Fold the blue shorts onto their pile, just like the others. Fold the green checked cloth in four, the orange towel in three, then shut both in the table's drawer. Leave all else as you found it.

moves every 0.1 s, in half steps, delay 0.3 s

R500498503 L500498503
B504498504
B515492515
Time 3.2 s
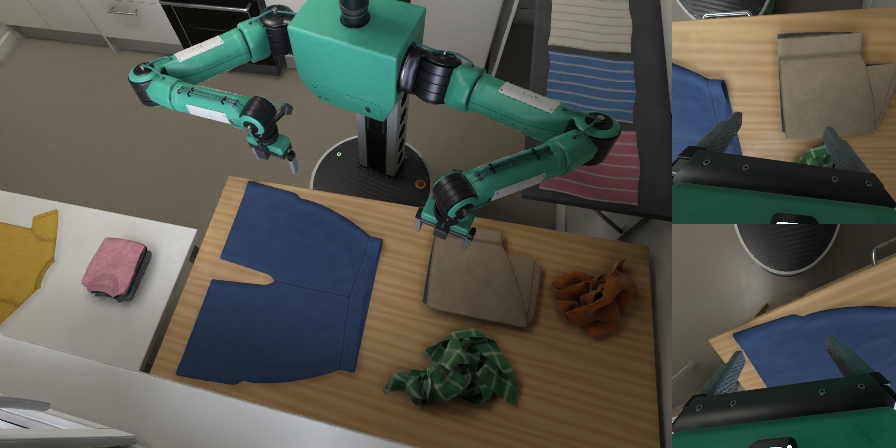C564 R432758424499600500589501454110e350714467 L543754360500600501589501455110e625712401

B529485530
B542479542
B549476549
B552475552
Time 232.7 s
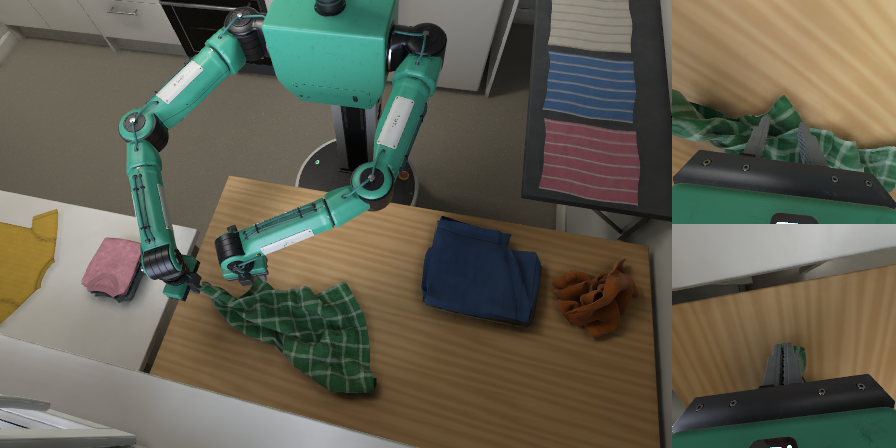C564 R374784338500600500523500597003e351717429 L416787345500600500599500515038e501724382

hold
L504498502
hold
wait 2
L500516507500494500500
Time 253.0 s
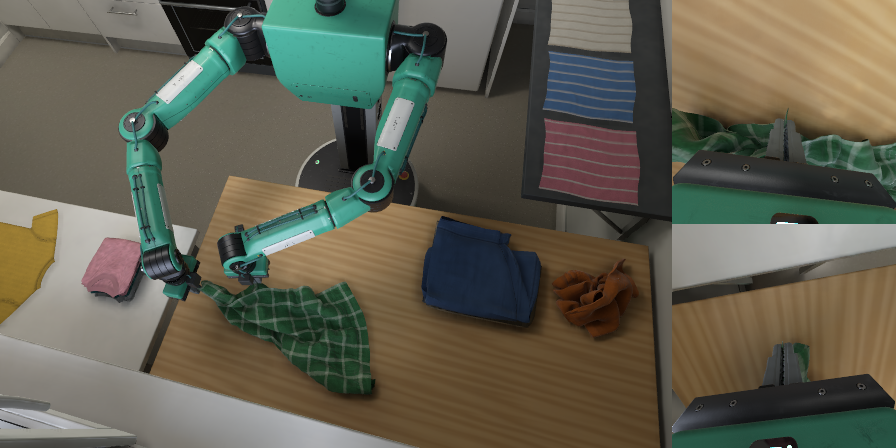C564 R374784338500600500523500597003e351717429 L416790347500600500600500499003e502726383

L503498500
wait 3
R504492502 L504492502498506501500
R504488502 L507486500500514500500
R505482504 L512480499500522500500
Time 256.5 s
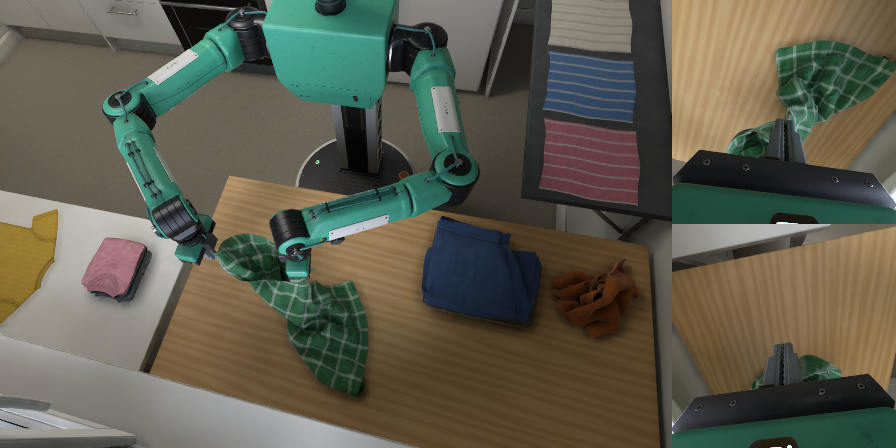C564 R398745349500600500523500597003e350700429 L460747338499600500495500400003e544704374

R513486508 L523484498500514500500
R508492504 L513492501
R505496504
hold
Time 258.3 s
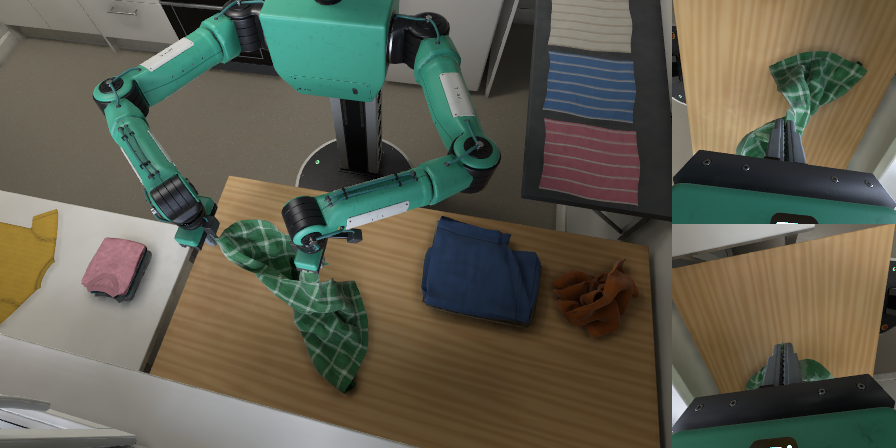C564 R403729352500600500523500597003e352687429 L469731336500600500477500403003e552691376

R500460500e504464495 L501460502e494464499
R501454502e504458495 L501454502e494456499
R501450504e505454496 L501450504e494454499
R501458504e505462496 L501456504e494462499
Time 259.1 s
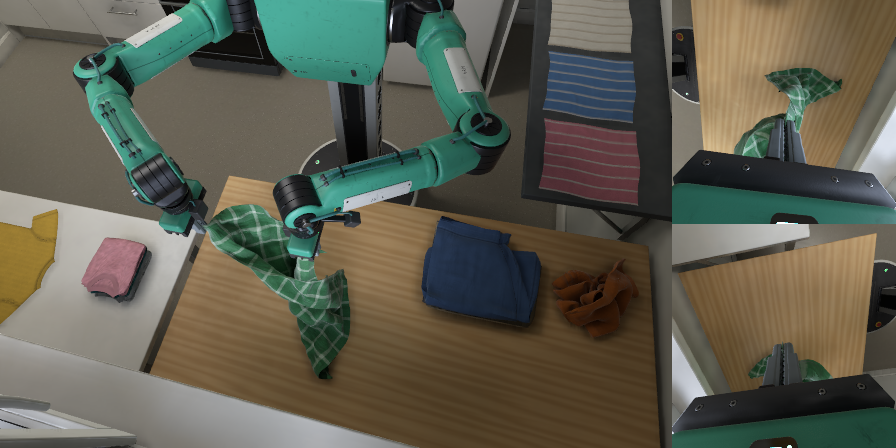C564 R403712352500600500523500597003e352669429 L469713336500600500477500403003e552673376

R501458504e505462496 L502458503e494462499
R501462502e505468494 L501464502e494468499
R501460502e505464494 L501460502e494464499
R501456502e505460494 L501456502e494460499
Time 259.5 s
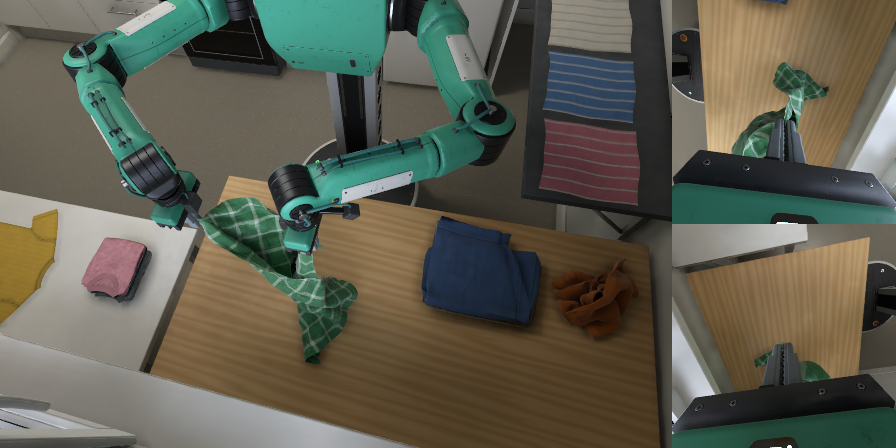C564 R403703352500600500523500597003e352661429 L469704336500600500477500403003e552665376

R501456504e505460496 L501456504e496458498
R501458504e504462495 L501458504e494460499
R502456503e505458494 L502454503e494458499
R501450502e506454495 L501450502e494456499
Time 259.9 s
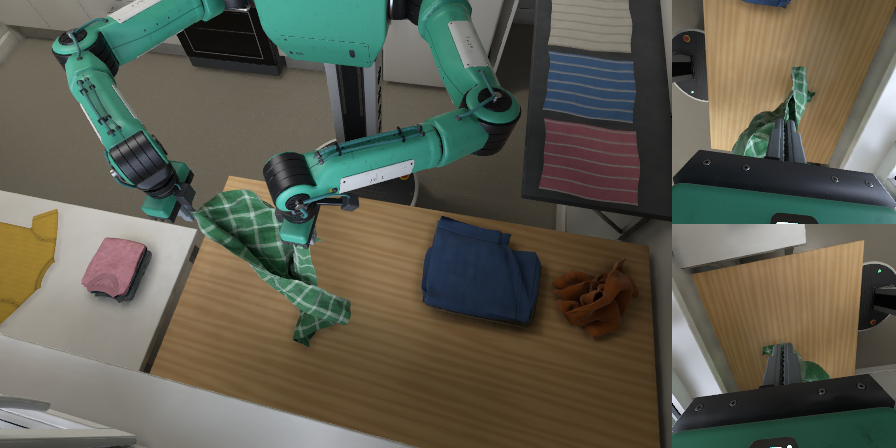C564 R403695352500600500523500597003e352653429 L469696336500600500477500403003e552656376

R501456502e506460495 L501456502e494460499
R502460503e505466494 L501460502e494464499
R502460503e504464495 L502460503e494462499
R500452503e505456496 L501452504e494458499
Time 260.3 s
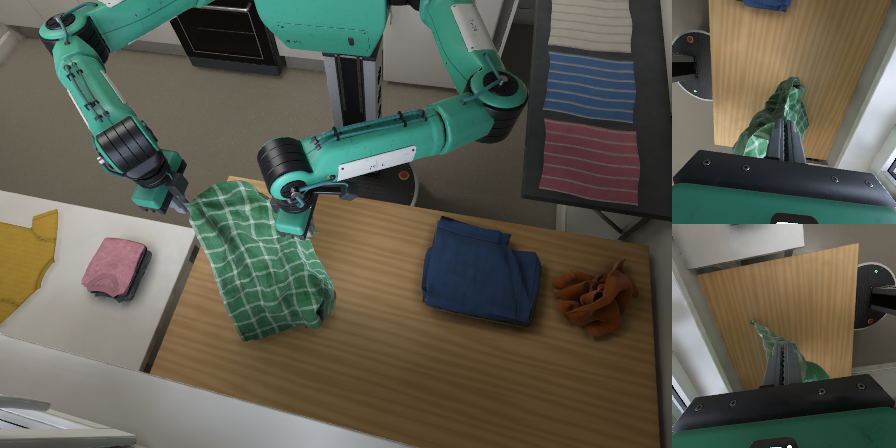C564 R403686352500600500523500597003e352643429 L469687336500600500477500403003e552647376

R500456503e505460496 L501456504e494462499
R501458504e505464494 L500458503e494464499
R502456503e505460494 L501456502e494460499
R501452502e505456494 L501452502e494456499
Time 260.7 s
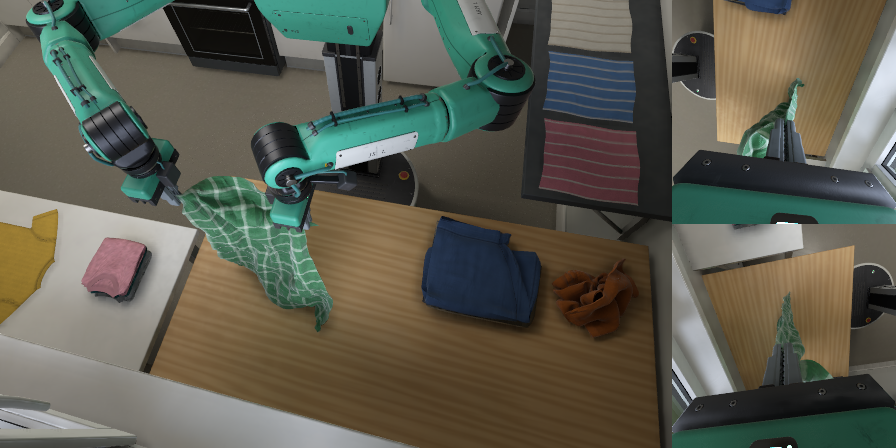C564 R403677352500600500523500597003e352635429 L469678336500600500477500403003e552638376

R501450502e506454495 L502452503e494454499
R502456503e506460495 L502456503e494460499
R502460503e505466494 L502460503e494466499
R502464503e504466495 L501464502e494466499
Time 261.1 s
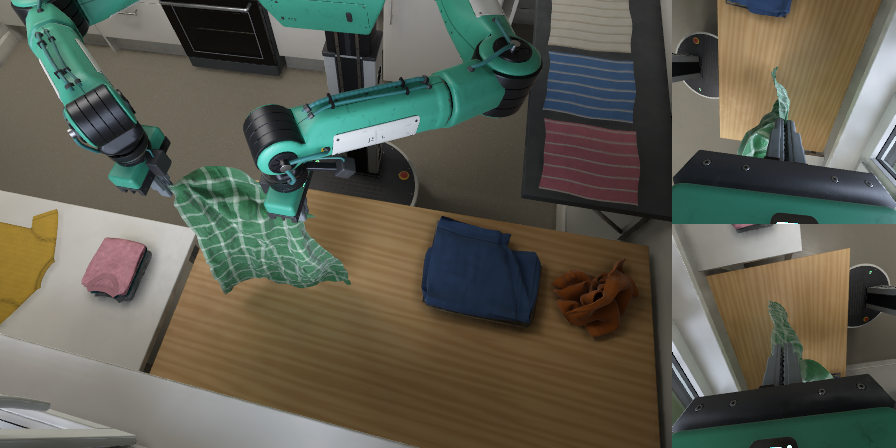C564 R403668352500600500523500597003e352626429 L469669336500600500477500403003e552630376

R500468503e504464495 L500468503e494464499
R500474503e504472495 L501474504e494472499
R501482504e505484494 L501482504e492484499
R502490503 L502490503
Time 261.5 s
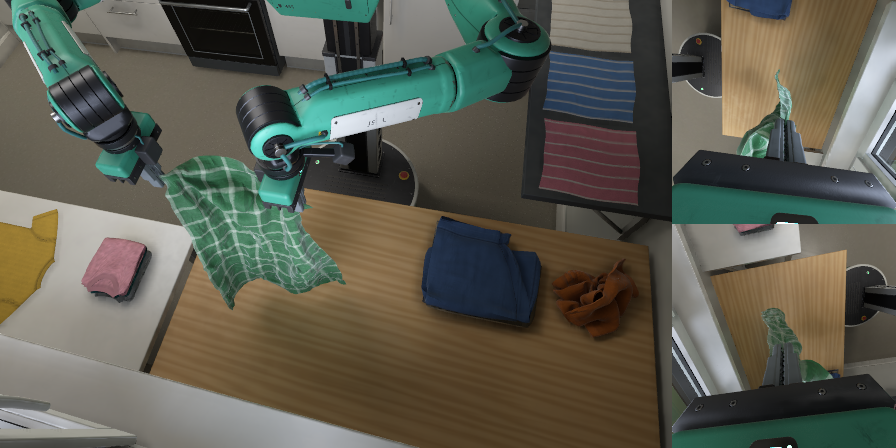C564 R403660352500600500523500597003e352617429 L469661336500600500477500403003e552621376

hold
hold
hold
hold
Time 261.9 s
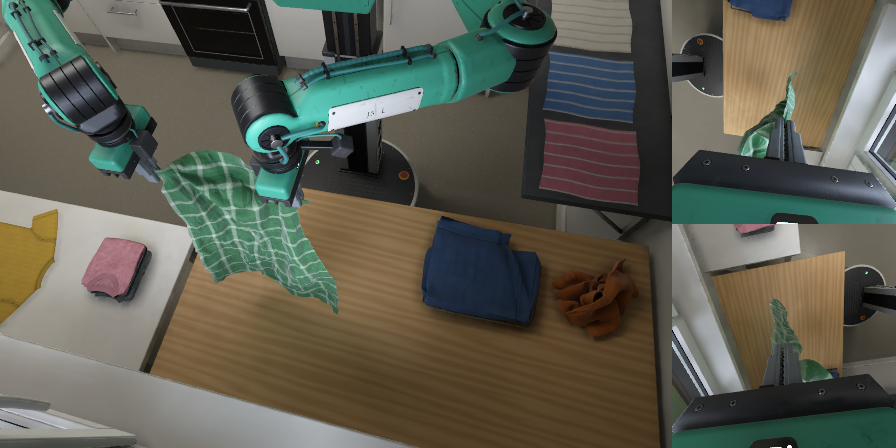C564 R403656352500600500523500597003e351613429 L469658336500600500477500403003e553617376

hold
hold
hold
hold
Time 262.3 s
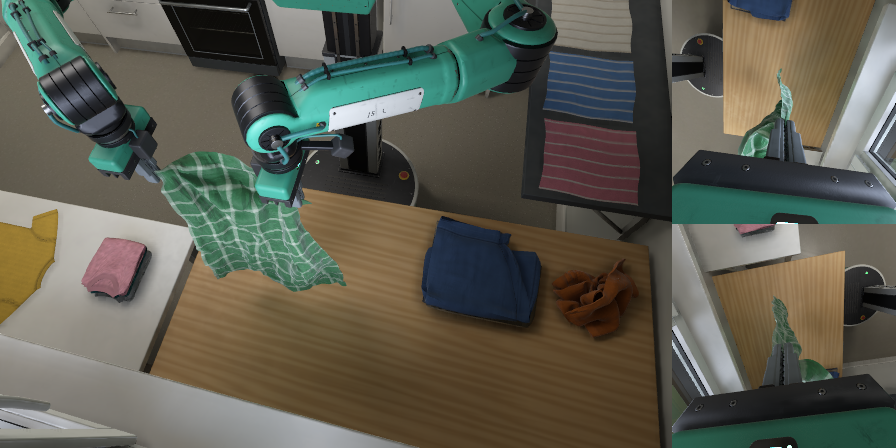C564 R403656352500600500523500597003e351613429 L469658336500600500477500403003e553617376

hold
hold
hold
hold
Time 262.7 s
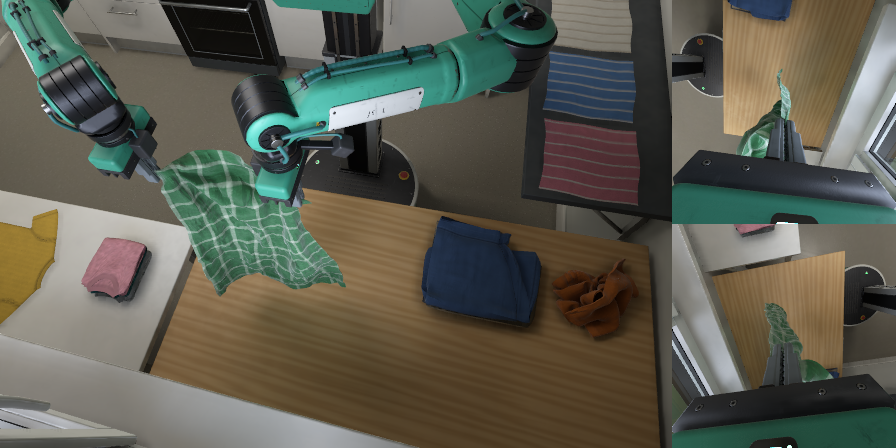C564 R403656352500600500523500597003e351613429 L469657336500600500477500403003e553617376

hold
hold
hold
hold
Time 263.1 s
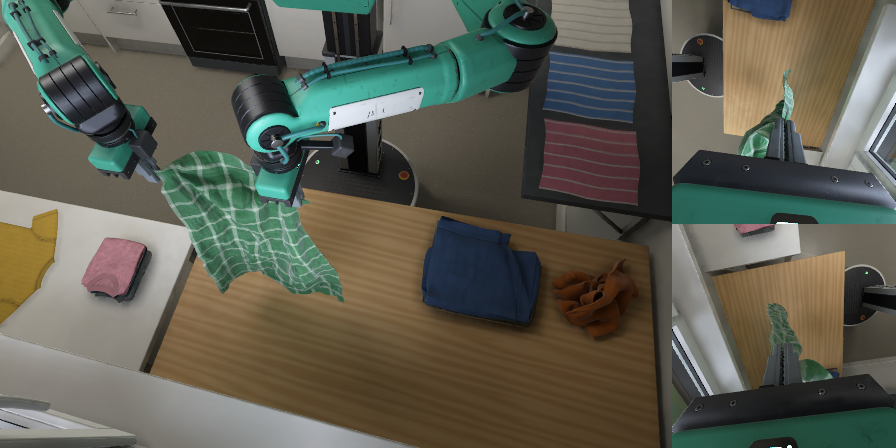C564 R403656352500600500523500597003e351613429 L469657336500600500477500403003e553617376

hold
hold
hold
hold
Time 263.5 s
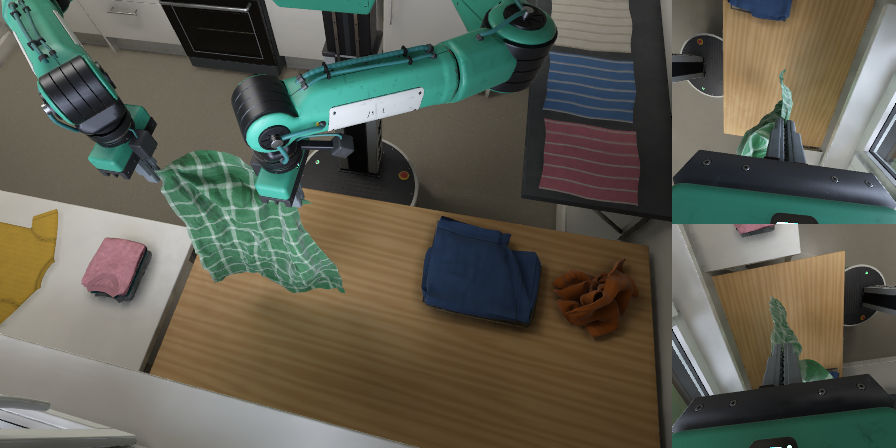C564 R403656352500600500523500597003e351613429 L469657336500600500477500403003e553617376

hold
hold
hold
hold
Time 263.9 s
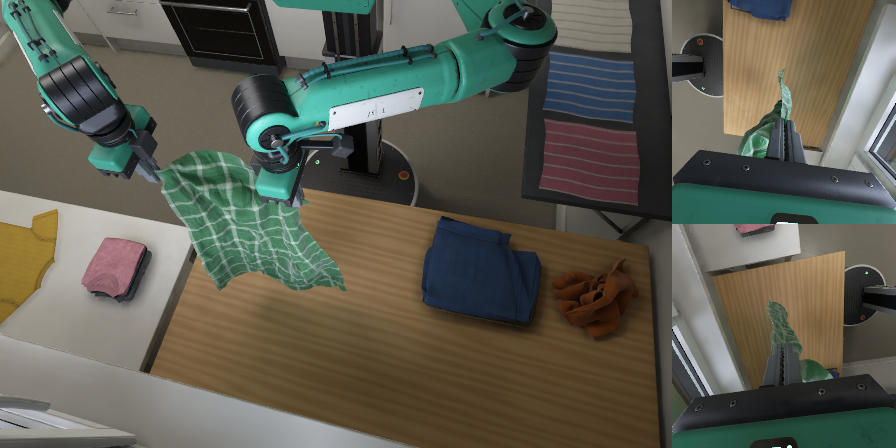C564 R403656352500600500523500597003e351613429 L469657336500600500477500403003e553617376

hold
hold
hold
hold
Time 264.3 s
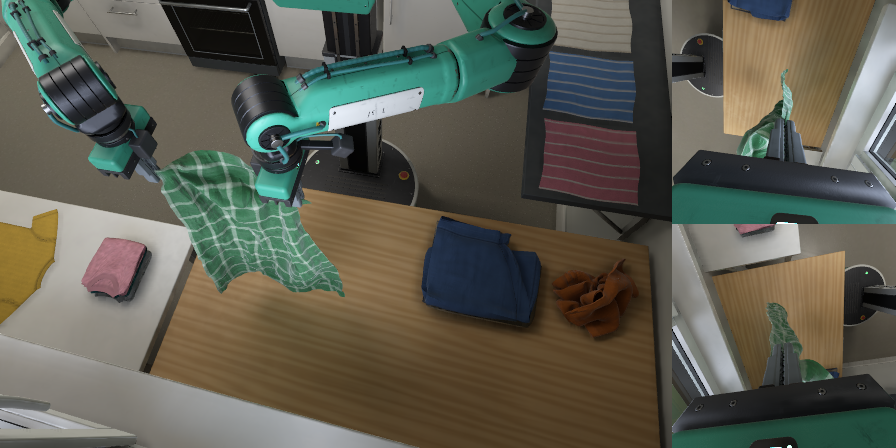C564 R403656352500600500523500597003e351613429 L469657336500600500477500403003e553617376

hold
hold
hold
hold
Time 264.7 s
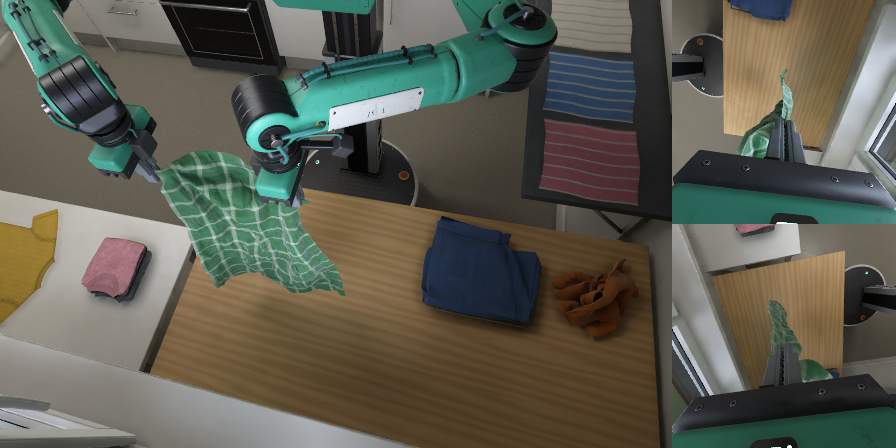C564 R403656352500600500523500597003e351613429 L469657336500600500477500403003e553617376

hold
hold
hold
hold
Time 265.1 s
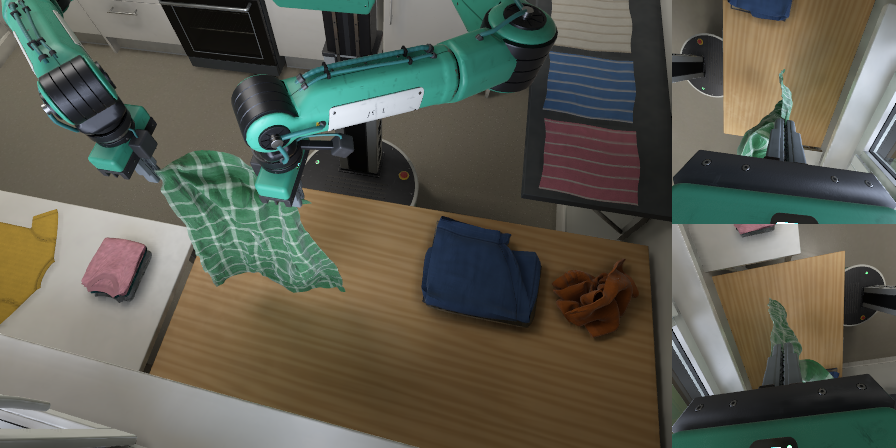C564 R403656352500600500523500597003e351613429 L469657336500600500477500403003e553617376

hold
hold
hold
hold
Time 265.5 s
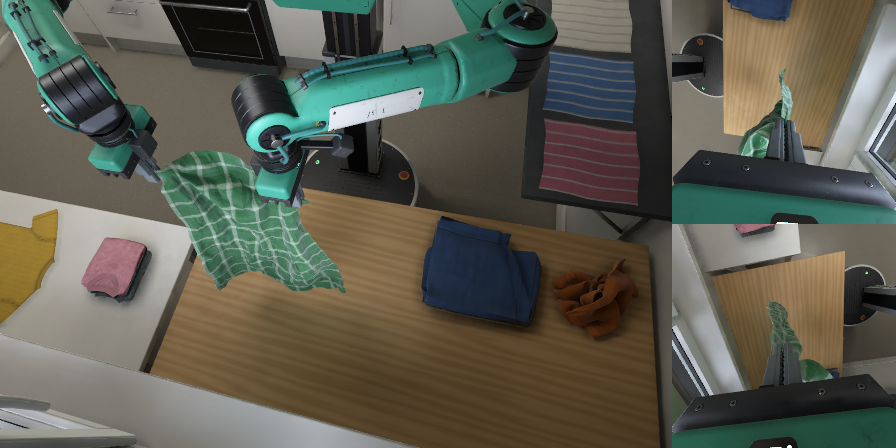C564 R403656352500600500523500597003e351613429 L469657336500600500477500403003e553617376

R504498512 L505498511
R506498523 L510498520
R510500535 L515500531
R513500542 L516500540
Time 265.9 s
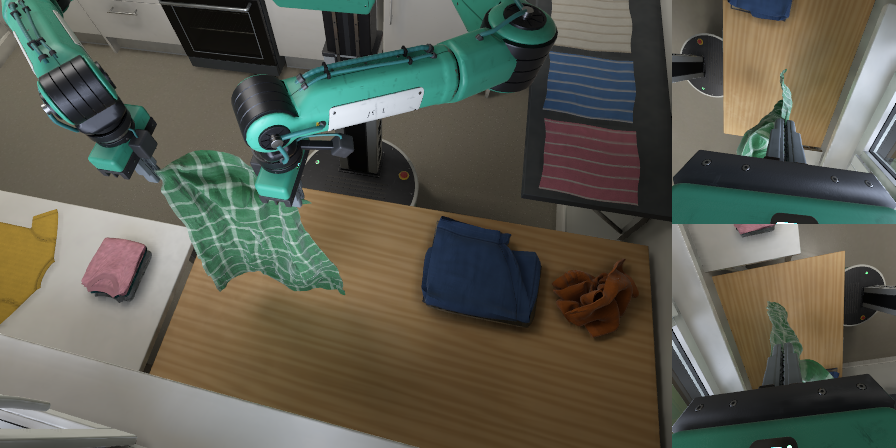C564 R403656352500600500523500597003e351613429 L469657336500600500477500403003e553617376

R512502548 L521502546
R513502549 L522502548
R515502551 L522502548
R515502551 L522502548e526502506
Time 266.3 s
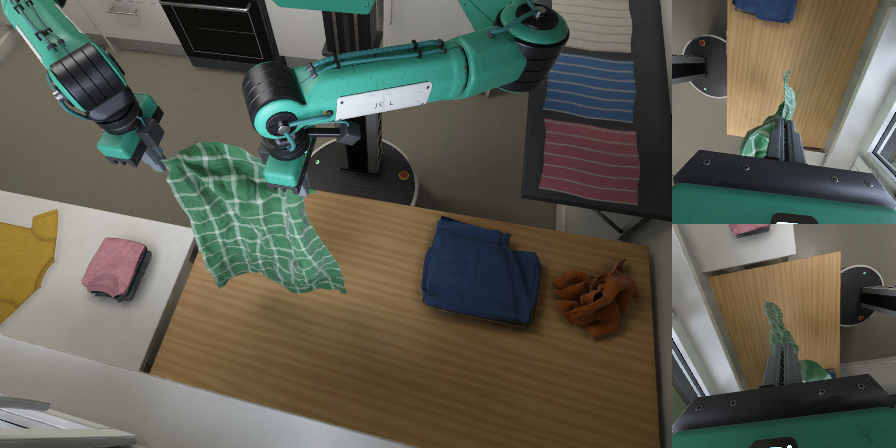C564 R405657359500600500523500597003e348613431 L472658343500600500477499403003e557618376

R513504552 L524502547e530500508
R515502551e486500515 L522502548e529500509
R515502551e489500513 L522502548
R515500551500502500500e489498513 L522502548
